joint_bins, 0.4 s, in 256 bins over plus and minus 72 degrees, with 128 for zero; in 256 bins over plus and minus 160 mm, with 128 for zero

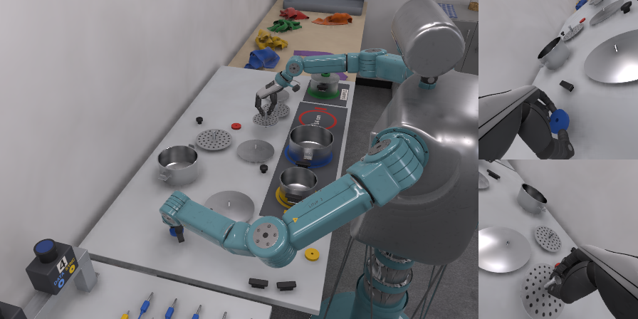R joints 76 43 -80 64 88 -45 -14, 630 -295 946, 0 0 -100, 87 50 0, 5, tips 14 35 124, 22 58 125, 4 53 124. L joints 50 46 -46 64 79 -51 -33, 578 360 875, -1 0 -100, -84 55 1, 22, tips 16 -21 106, 17 -72 107, 6 -44 67. Torso joints 361. Base. Camera -31 1001 1796, 42 -68 -60, -86 -52 0

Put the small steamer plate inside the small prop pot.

132 132 128 161 119 120 143 0 129 132 127 128 126 128 128 128 128 119 147 129 172 106 127 182 49 128 128 128 128 128 128 128 128 128 128 128 128 128
